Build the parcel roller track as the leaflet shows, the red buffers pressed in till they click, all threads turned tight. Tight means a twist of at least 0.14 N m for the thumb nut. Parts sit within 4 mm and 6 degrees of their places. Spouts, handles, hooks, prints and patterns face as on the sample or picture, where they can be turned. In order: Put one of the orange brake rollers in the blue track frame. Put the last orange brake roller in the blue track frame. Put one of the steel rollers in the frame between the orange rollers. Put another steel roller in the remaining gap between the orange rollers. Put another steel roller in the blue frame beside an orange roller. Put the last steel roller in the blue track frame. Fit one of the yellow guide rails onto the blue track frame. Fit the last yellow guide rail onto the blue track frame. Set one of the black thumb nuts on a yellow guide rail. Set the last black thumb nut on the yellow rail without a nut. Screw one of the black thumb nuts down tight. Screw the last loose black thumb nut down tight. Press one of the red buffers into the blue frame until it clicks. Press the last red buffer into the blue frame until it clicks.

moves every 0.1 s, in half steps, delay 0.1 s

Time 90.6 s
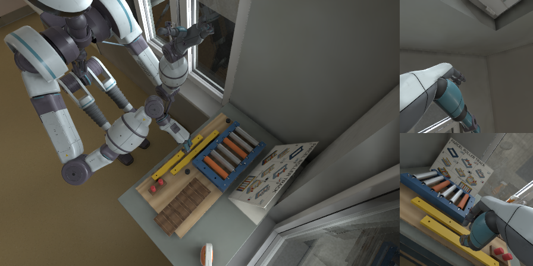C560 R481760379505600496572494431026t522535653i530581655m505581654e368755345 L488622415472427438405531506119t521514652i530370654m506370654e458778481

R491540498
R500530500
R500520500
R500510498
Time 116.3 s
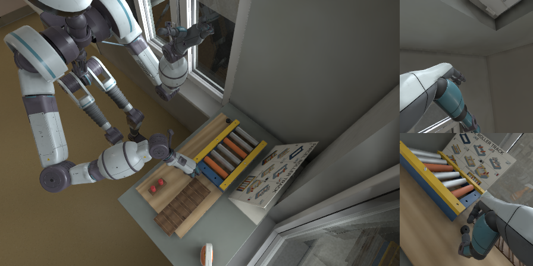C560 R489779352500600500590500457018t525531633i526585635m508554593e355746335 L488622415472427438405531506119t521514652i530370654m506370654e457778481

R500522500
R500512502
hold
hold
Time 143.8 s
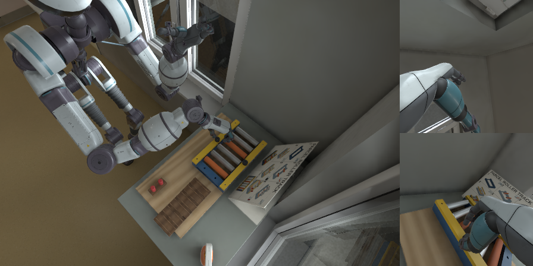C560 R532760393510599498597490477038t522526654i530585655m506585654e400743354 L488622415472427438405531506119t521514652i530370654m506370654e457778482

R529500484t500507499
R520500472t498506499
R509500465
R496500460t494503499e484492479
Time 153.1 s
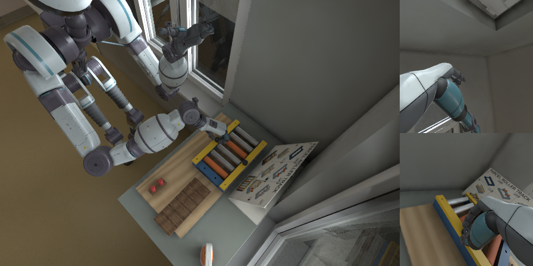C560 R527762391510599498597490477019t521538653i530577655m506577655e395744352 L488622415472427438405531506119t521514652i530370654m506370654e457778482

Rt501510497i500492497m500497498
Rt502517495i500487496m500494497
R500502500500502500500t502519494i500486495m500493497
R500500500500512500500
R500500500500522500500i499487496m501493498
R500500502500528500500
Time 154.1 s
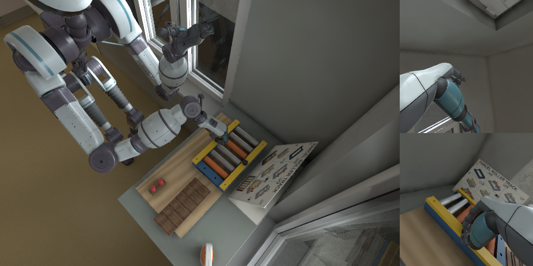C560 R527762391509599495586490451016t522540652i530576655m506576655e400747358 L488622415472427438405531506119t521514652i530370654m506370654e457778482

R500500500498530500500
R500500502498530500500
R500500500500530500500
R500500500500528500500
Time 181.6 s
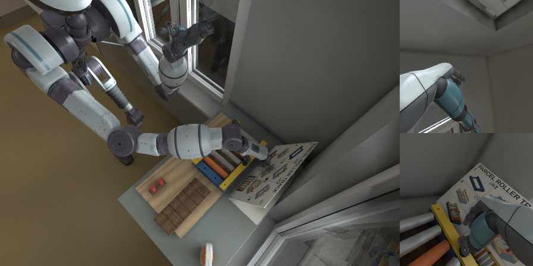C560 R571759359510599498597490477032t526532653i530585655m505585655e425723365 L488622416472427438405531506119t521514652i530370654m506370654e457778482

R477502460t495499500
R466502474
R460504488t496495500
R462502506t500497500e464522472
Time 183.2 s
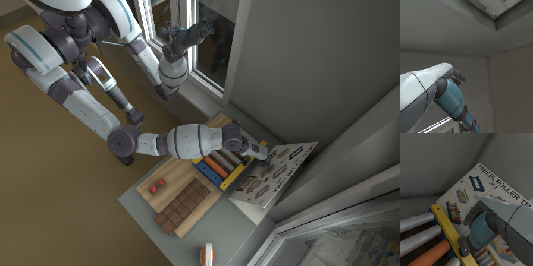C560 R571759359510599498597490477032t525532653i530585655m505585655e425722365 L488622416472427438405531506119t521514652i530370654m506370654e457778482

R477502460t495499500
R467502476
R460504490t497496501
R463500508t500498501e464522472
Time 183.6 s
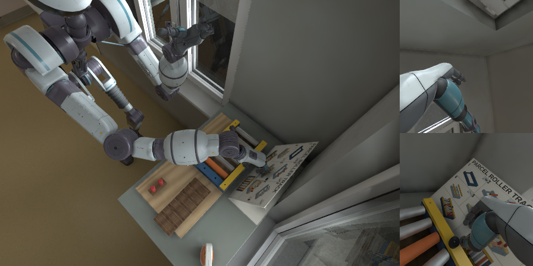C560 R565760352510599497597489477032t520532653i530585655m505585655e420725360 L488622415472427438405531506119t521514652i530370654m506370654e457778482

R470500518t502499500
R478500528
R491502535
R505500536
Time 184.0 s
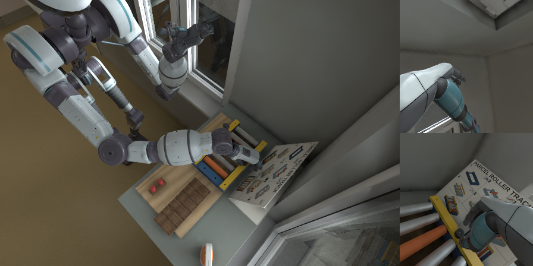C560 R560759356511599497597489477033t521531653i530585655m505585655e416728358 L488622415472427438405531506119t521514652i530370654m506370654e457778482

R519502532
R529502524
R536500511
R536500495
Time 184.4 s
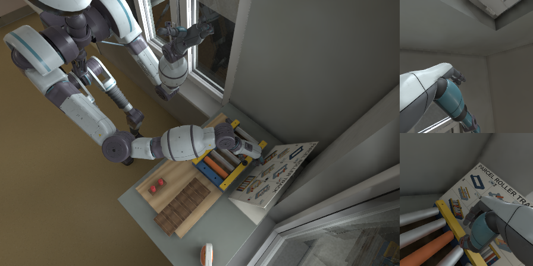C560 R565760362510599497597490477035t522530653i530585655m505585655e421727362 L488622415472427438405531506119t521514652i530370654m506370654e457778482

R535498483
R524502467t498502500
R512504458t497503500
R494502454t494503500
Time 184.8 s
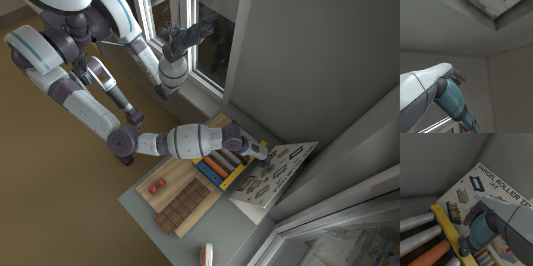C560 R570759359510599498597490477035t527530654i530585655m505585655e425723366 L488622416472427438405531506119t521514652i530370654m506370654e457778482

R478502456t490503499
R465504468t491500499
R459504486t495497500
R460500506t501497501e461524469
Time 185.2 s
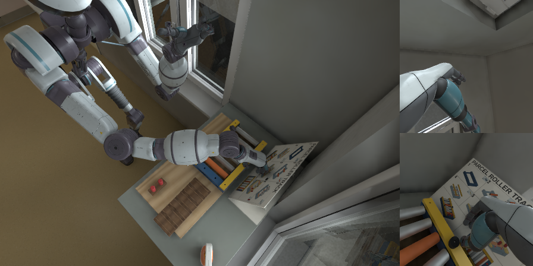C560 R565760352510599497597489477031t518533653i530585655m505585655e420725360 L488622415472427438405531506119t521514652i530370654m506370654e457778482

R466498519t503498501
R471504532t503499500
R482504542t502500500
R492508531
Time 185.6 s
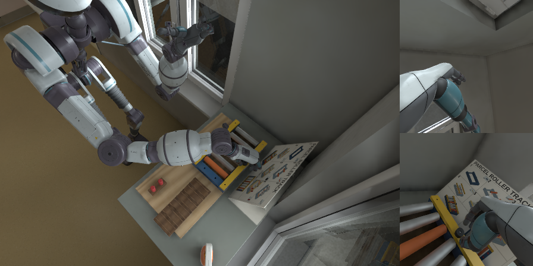C560 R559760357511599497597489477033t521531653i530585655m505585655e415728357 L488622415472427438405531506119t521514652i530370654m506370654e457778482

R497512513
hold
R500504498
R500500500
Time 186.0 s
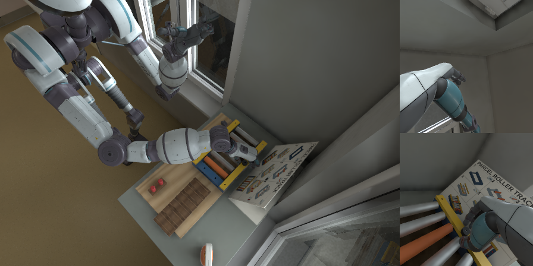C560 R559761359510599497597489477033t521531653i530585655m505585655e415730358 L488622415472427438405531506119t521514652i530370654m506370654e457778482

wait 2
Rt500504500i500496500m500495500
Rt500506500i500495500m500494500
Ri500494500m500494500
Rt500505500i500494500m500494500
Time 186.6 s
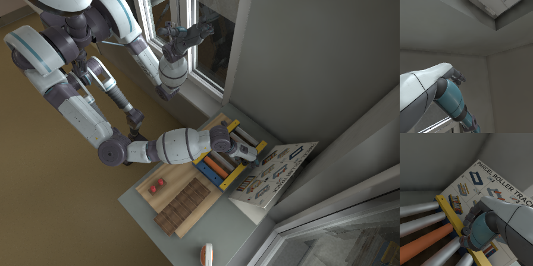C560 R559761359510599497597489477025t521535653i530581655m505580655e415730358 L488622415472427438405531506119t521514652i530370654m506370654e457778482

Rt500505500i500499500m500494500
Rt500505500m500493500
Rt500503499i500495499m501497499
Rt501510497i500489497m501496497
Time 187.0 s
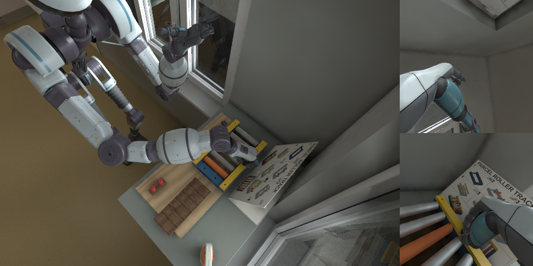C560 R559761359510599497597489477018t522539654i530579655m506576656e415730358 L488622415472427438405531506119t521514652i530370654m506370654e457778482

Rt501516495i500485496m501494496
Rt502520493i500484495m500492496
R498500500500506500500
R500500500500518500500
R500500502500528500500t501516495i499487496m501493497
R500500502500530500500t501515496m501494498
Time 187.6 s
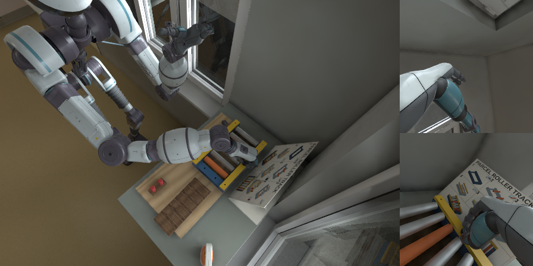C560 R559761359510599497595489469016t521540653i531577655m505575655e415731360 L488622415472427438405531506119t521514652i530370654m506370654e457778482

R500500502500530500500t502514496i499489497
R500500500498532500500t504516495i499489496m500493497
R500500500499528502500t505518494i499488496m500492496
R500500500499520502500t506519494
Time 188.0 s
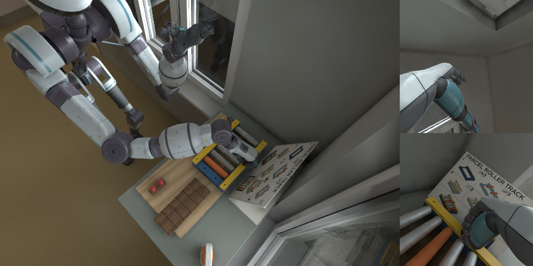C560 R559761360510599495587489452016t519540653i531576655m506576655e417732362 L488622415472427438405531506119t521514652i530370654m506370654e457778482

R500500500500514500500t507519494i498488496e507494504
R500500498500512500500
R500500498500496500500
hold
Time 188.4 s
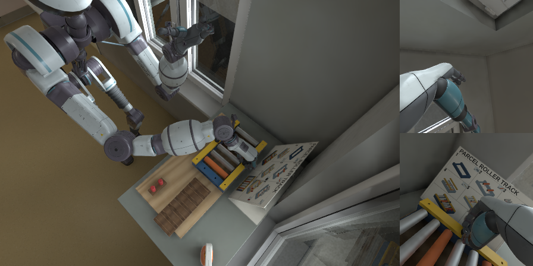C560 R559761360509599494581489443015t518540653i530576654m505575654e419731364 L488622415472427438405531506119t521514652i530370654m506370654e457778482

Rt508520494m501493498
hold
hold
R500500500500512500500
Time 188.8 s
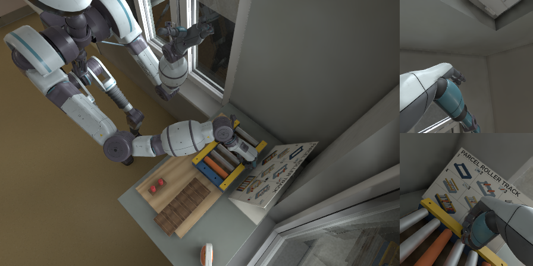C560 R559761360509599494583489446015t519540653i530576654m505575655e419731363 L488622415472427438405531506119t521514652i530370654m506370654e457778482

R500500500500524500500
R500500500500532502500
R500500500500532502500t509520494
R500500500498532500500
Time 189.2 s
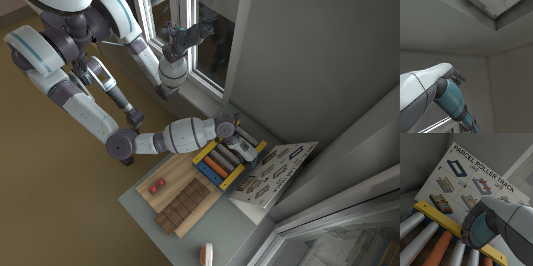C560 R559761360508599493574490433015t519540653i530576654m505575655e421731366 L488622415472427438405531506119t521514652i530370654m506370654e457778482

R500500500498530500500
R500502500498524500500
R500502500500518502500e515488511
R500502498500512502500
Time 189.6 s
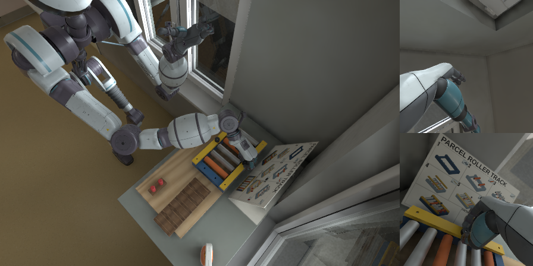C560 R559761360507599491560489421015t519540653i530576654m505575655e425730371 L488622415472427438405531506119t521514652i530370654m506370654e457778481

R500500498500496500500
hold
Rt510521493
hold
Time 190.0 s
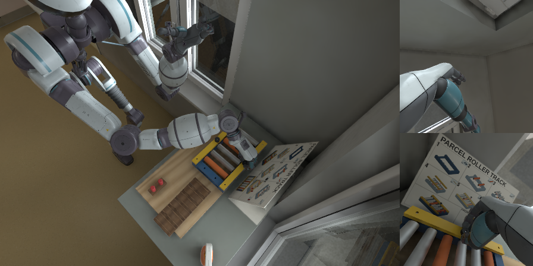C560 R559761360507599491562489422015t520540653i530576654m505574655e425730370 L488622415472427438405531506119t521514652i530370654m506370654e457778481

hold
R500500500t505512497i499493498m500497498
Rt500501500i500499500m500499500
R500498500t500499500i500501500m500501500
R500496500
R500488500t501500500i500501500m500501500
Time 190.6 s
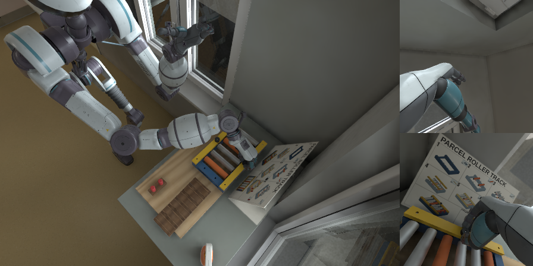C560 R559761360507599491562489422018t519538653i530577655m505575655e425730370 L488622415472427438405531506119t521514652i530370654m506370654e457778481

R498476500t501499500i500501500m500502500
R483464498500498500500t500496500i500504500m500505500
R461462494501494502500t501493500i500508500m500510500
R430474485502490501500t501493500i500508500m500509500
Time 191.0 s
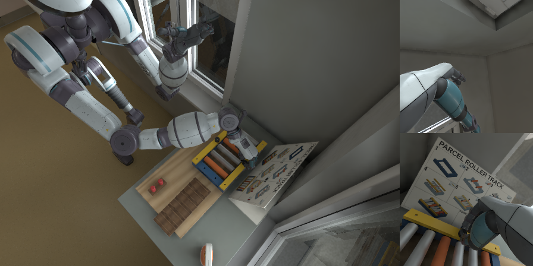C560 R557755359507599491562489423024t520535653i530580655m505578655e423730367 L488622415472427438405531506119t521514652i530370654m506370654e457778482

R406490481503488503500
R393500476503486503500
R391502479503486503500
R389500479503486505500i499500500
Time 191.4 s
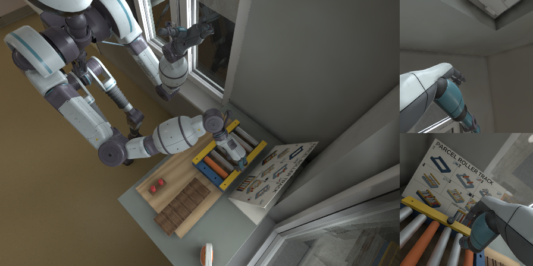C560 R541753356507599493568490427036t521530653i530587655m505586655e410736358 L488622415472427438405531506119t521514652i530370654m506370654e457778482

R389502479503486505500
R389500477503486505500e402520447
R389502477503486505500
R389500477503484505500
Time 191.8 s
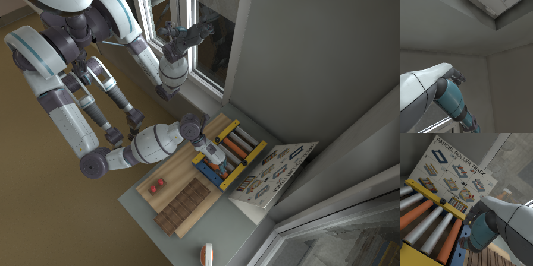C560 R516753351505600495576492435037t521530653i529587655m505586655e386744345 L488622415472427438405531506119t521514652i530370654m506370654e457778482

R389502479505484505500
R389500479505486505500
R389500479503486505500e391498462
R389500479503486505500e389492463
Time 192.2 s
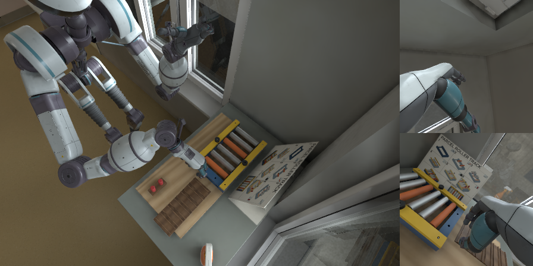C560 R497753347504600497581495442037t521529653i529587655m505586655e370746339 L488622415472427438405531506119t521514652i530370654m506370654e457778482

R389498477503486505500
R389502477505486505500
R393500478503486503500
R406510481503486503500
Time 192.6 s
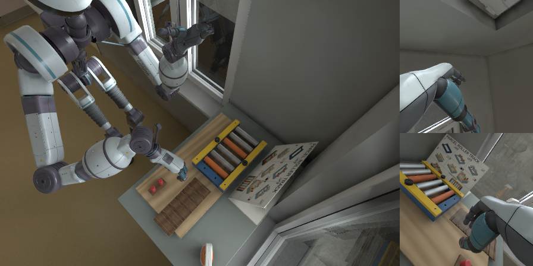C560 R471753342502600499587498451037t521529653i529587655m505586655e341744332 L488622415472427438405531506119t521514652i530370654m506370654e457778482

R426520486503490503500
R454530491503494503500
R478532495
R493528498
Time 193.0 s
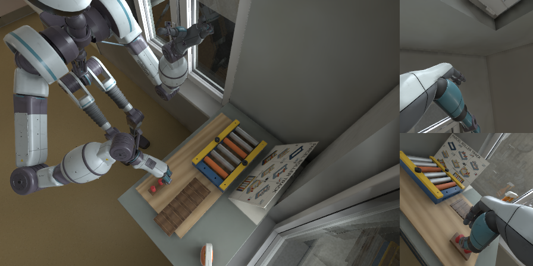C560 R459756340500600499590499457037t521529653i529587655m505586655e328742331 L487622415472427438405531506119t521514652i530370654m506370654e457778482

R500518498
R500508500
hold
hold
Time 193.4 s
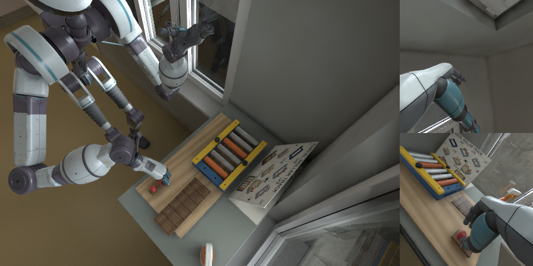C560 R458760340500600500590500457037t521529653i529587655m505586655e326743332 L488622415472427438405531506119t521514652i530370654m506370654e457778482

hold
hold
R501514498
R500528494
R499540494
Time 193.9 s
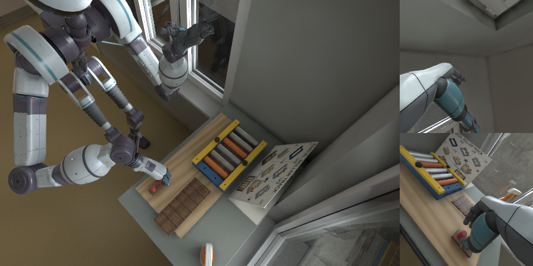C560 R458763339499600500590501457037t521529653i529587655m505586655e326744332 L488622415472427438405531506119t521514652i530370654m506370654e457778482

R499540496
R500538498
R500532500
R500518500
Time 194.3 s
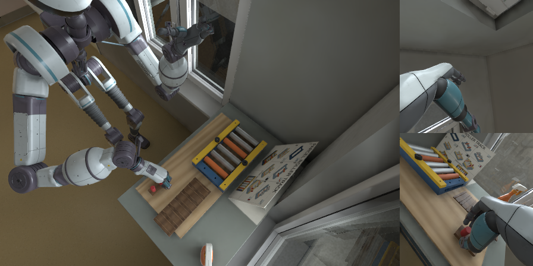C560 R458771339500600500590500457037t521529653i529587655m505586655e324746334 L488622415472427438405531506119t521514652i530370654m506370654e457778482

hold
R500500500
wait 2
Rt500504500i500496500m501496500
Rt500505500i500495500m501494500
Rt500505500i500495500m500494500
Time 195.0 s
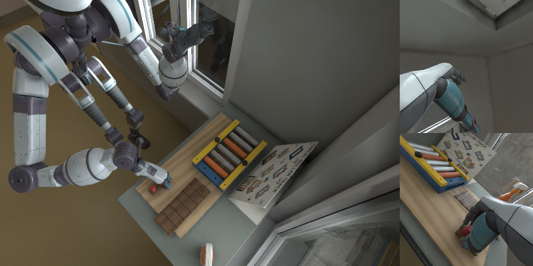C560 R458771339500600500590500457033t521531653i529585655m506584655e323747334 L488622415472427438405531506119t521514652i530370654m506370654e457778482

Rt500504500i500495500m500494500
Rt500504500i500495500m500494500
Rt500504500i500495500m500494500
Rt500504500i500495500m500494500
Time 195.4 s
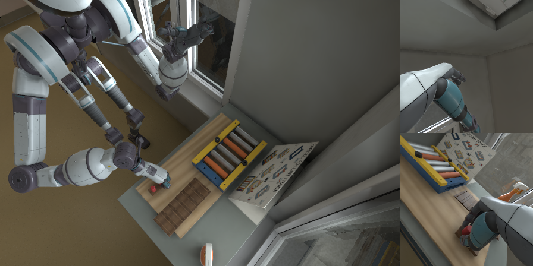C560 R458771339500600500590500457022t521536653i529579655m506577655e323747334 L488622415472427438405531506119t521514652i530370654m506370654e457778482

Rt500504500i500495500m500494500
Rt500499500i500494500m500499499
Rt500499500i500494500
Rt500506499i500498499m500497499
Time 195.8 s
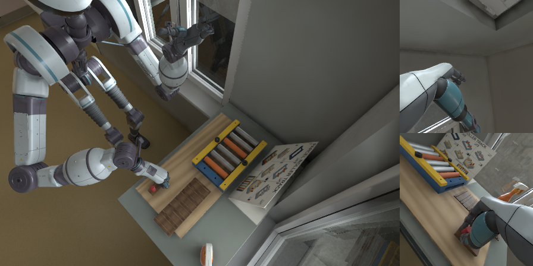C560 R458771339500600500590500457015t521538654i529573655m506573655e323747334 L488622415472427438405531506119t521514652i530370654m506370654e457778482

Rt501515496i500495497m500494498
hold
Rt501514496i500493498m500494498
R500492500t501514496i500492497e499490494
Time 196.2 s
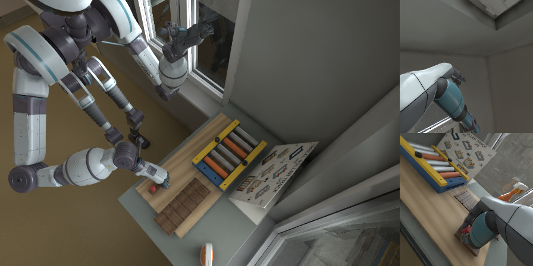C560 R458771339500600500590500457012t522540653i530572654m505572655e323747334 L488622415472427438405531506119t521514652i530370654m506370654e457778482

R500478500e504486491
R502454500m501493497
R502434501
R523424500500494500500
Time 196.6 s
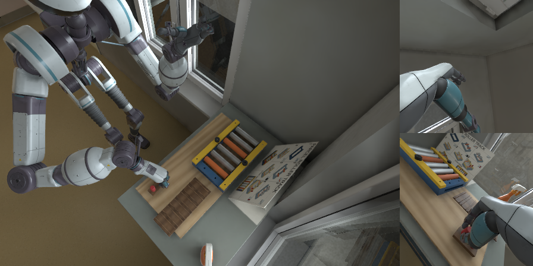C560 R458765339500600500590500457011t522540653i530572654m505571655e325743332 L488622415472427438405531506119t521514652i530370654m506370654e457778482

R554430501500488500500
R585452503500480500500
R604478504500476500500
R613496504500474500500
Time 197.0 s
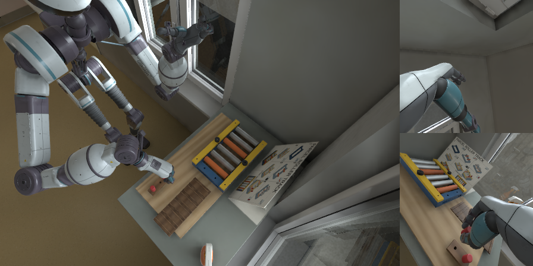C560 R467754339500600500593500464011t522540653i530572654m506571655e337741330 L487622415472427438405531506119t521514652i530370654m506370654e457778482

R615500505500474500500t501516496i499492498
R615500505500474498500t501518494i499491497m501492496
R615500505500474498500t501519494i499489496m501491496
R613502504500474498500
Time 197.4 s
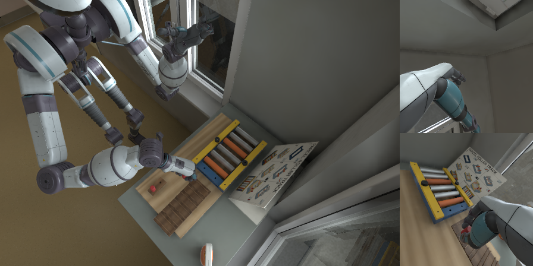C560 R490753340499600500598501482011t522541653i530572654m506572655e359740332 L488622415472427438405531506119t521514652i530370654m506370654e457778481

R615502503500474498500i500489496
R606506504500476498500e592474520
R594508505500478498500
R566516501499484496500
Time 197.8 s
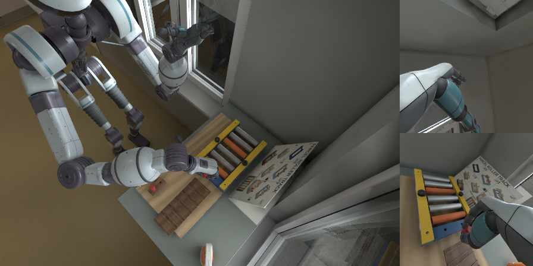C560 R513753342499600500600501500010t522541653i530572654m506572655e380735336 L488622415472427438405531506119t521514652i530370654m506370654e457778481

R537524501
R514528498500498498500
R501522498t501513496i499493498m500492497
R500516500
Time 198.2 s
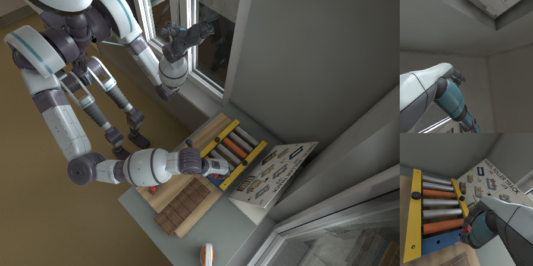C560 R522757342500600500600500508010t522541653i530572654m506572655e388734339 L488622415472427438405531506119t521514652i530370654m506370654e457778481

hold
hold
hold
hold
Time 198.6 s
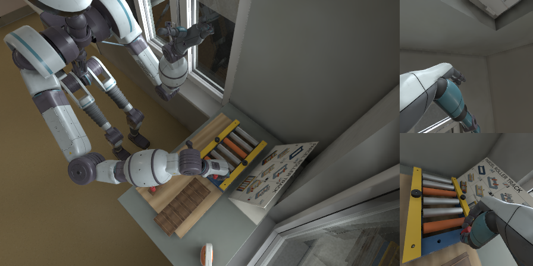C560 R523759342500600500600500508011t522540653i529572654m505571655e388735339 L488622415472427438405531506119t521514652i530370654m506370654e457778482

hold
R500502500
R502506501
R505510503
R505512503
R502512501
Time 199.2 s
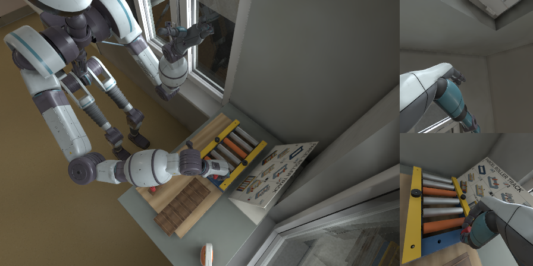C560 R523761342500600500600500508011t522540653i529572654m505571655e388735340 L488622415472427438405531506119t521514652i530370654m506370654e457778482

R500512500
R500512498
R500510498
R500504500
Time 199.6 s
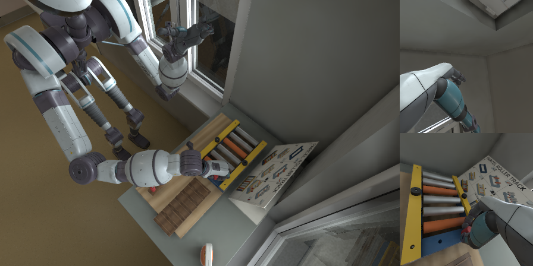C560 R523763342500600500600500508011t522540653i529572655m505571655e388736340 L488622415472427438405531506119t521514652i530370654m506370654e457778482

Rt499513496m501492496
hold
hold
Rt500520493i500489496m501490495
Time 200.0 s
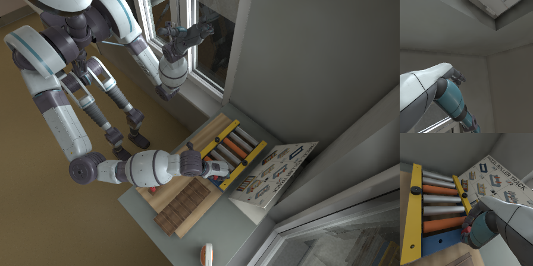C560 R523763342500600500600500508011t522540653i529572654m506571655e388736340 L488622415472427438405531506119t521514652i530370654m506370654e457778482

Rt501525491i500486494m501489494
R500502500t501526491i500485494m501488494
R500508500
R500512500t501525491i499487495
